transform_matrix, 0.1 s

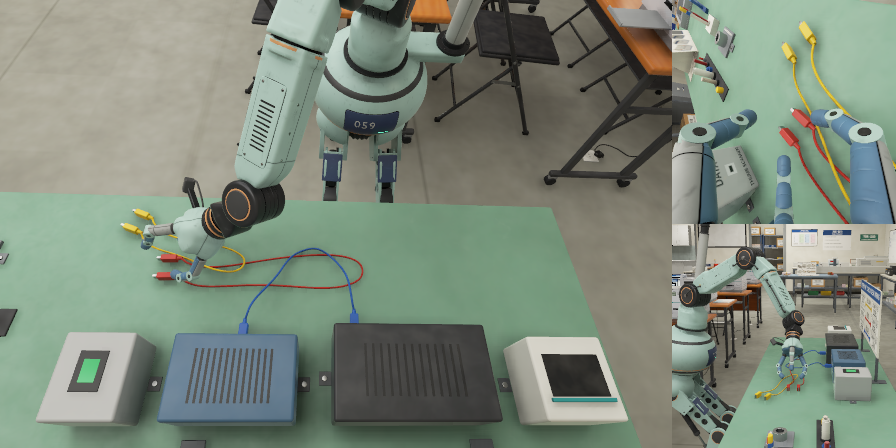R 472 -428 62, 1 -73 -68, -2 68 -73, 70, tips 0 -43 147, 37 21 147, -37 21 147. Base. Camera 806 -148 713, -53 6 -85, 2 100 6
matrix: -1.000 -0.023 0.011 0.472 -0.023 0.681 -0.732 -0.428 0.009 -0.732 -0.681 0.062; gripper: 0.070; thumb: 0.000 -0.043 0.147; index: 0.037 0.021 0.147; middle: -0.037 0.021 0.147
base: 0.000 0.000 0.000

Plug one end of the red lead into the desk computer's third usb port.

matrix: -1.000 -0.024 0.011 0.477 -0.025 0.681 -0.731 -0.430 0.010 -0.731 -0.682 0.059; gripper: 0.066; thumb: 0.000 -0.039 0.147; index: 0.034 0.019 0.147; middle: -0.034 0.019 0.147
